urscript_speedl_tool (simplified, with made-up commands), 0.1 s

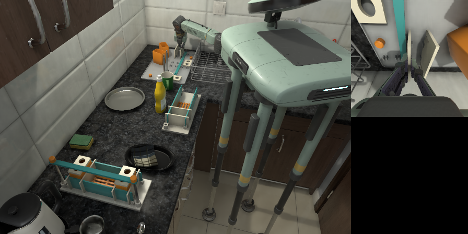R 46 843 1750, 9 93 36, -97 0 24, 4. Base. Camera 907, 0 65 76, 100 0 0

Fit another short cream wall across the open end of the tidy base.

speedl(in_tool([-0.008, 0.000, -0.018, 0.00, 0.00, 0.00]), a=5)
rq_move(255)
set_base([0.000, 0.000, 0.00])
